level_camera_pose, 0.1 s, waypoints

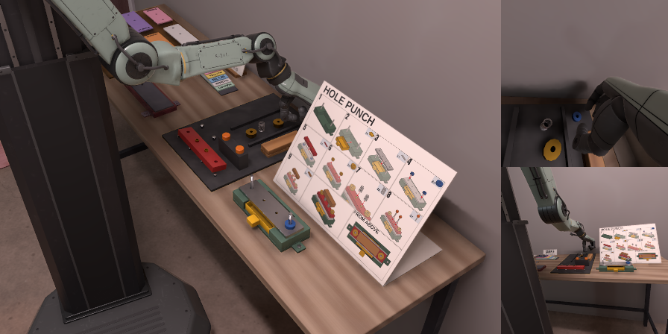R 140 884 1214, 0 100 -1, 100 0 -7, 19, tips 22 30 129, 23 83 131, 8 52 89, -14 48 79. Base. Camera 921, 0 65 76, 100 0 0
R535721554500600499600500493019t500500500i500500500m500500500r500500500 B500500500

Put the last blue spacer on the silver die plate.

R538725554500600500600500494019t500499500m500500499
